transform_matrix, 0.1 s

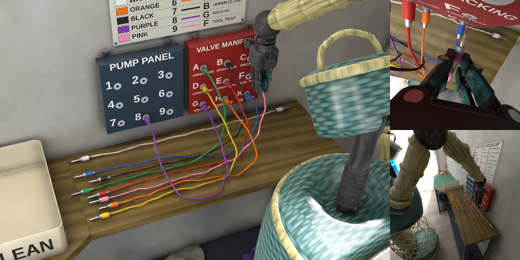R 735 -328 1014, 4 -2 -100, -16 -99 1, 14. Base. Camera -369 601 2007, 65 -40 -64, -52 -86 1
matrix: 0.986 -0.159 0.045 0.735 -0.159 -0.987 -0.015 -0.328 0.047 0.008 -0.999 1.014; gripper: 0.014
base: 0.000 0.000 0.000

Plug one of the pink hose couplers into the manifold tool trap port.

matrix: 0.986 -0.162 0.047 0.743 -0.161 -0.987 -0.009 -0.328 0.048 0.002 -0.999 1.010; gripper: 0.000
